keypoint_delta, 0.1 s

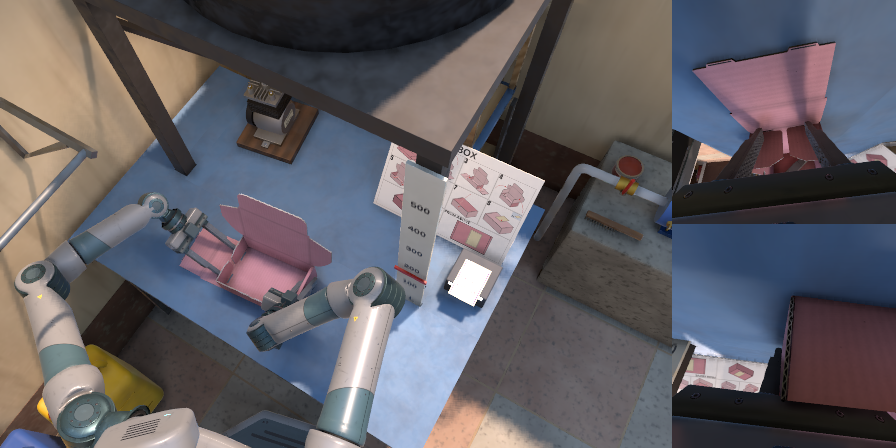R -176 1519 572, 37 56 74, -89 -2 46, 10. L -432 1519 648, 62 71 -33, 47 0 88, 76. Base. Camera 1548, -6 89 44, 100 7 0

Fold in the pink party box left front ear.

R499531497507473513516474509 L501502502500501499500500499 B500500500
